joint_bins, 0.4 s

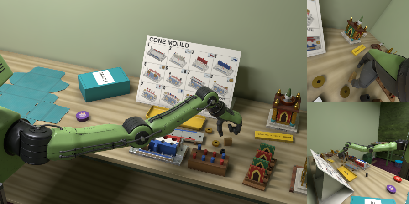R joints 73 38 33 -72 21, 645 -610 61, 4 1 -100, 59 -80 2, 28, tips 15 17 124, 15 76 125, 6 44 74, -10 41 66. Torso joints 497. Base. Camera -717 -1021 1180, 72 39 -57, 49 -87 1

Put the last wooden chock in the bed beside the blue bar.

118 127 131 131 137 75 128 128 128 128 128 128 128 128 128 128 128 128 128 128 128 128
